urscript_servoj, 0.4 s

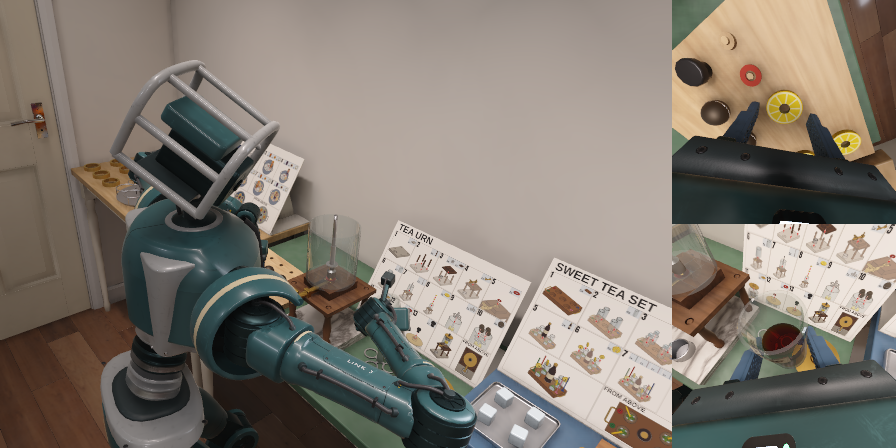R joints 86 64 -101 138 33 -45 42, 430 -122 201, 64 47 -61, 71 -66 24, 57. L joints 87 92 -114 125 -106 68 -87, 292 390 58, 0 -1 -100, -84 55 0, 67. Torso joints 357. Base. Camera -192 -808 907, 49 74 -45, 85 -52 7
servoj([1.4931, 1.1243, -1.7616, 2.4108, 0.5837, -0.7901, 0.7391]) # right
rq_move(123) # right
servoj([1.5173, 1.6025, -1.9874, 2.1809, -1.8444, 1.1888, -1.5189]) # left
rq_move(101) # left
set_torso([0.357])
set_base([0.000, 0.000, 0.0000])

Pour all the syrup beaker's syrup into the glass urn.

servoj([1.6333, 0.8367, -1.6740, 2.3381, 0.6688, -1.0058, 0.7139]) # right
rq_move(146) # right
servoj([1.5171, 1.6032, -1.9880, 2.1815, -1.8453, 1.1876, -1.5187]) # left
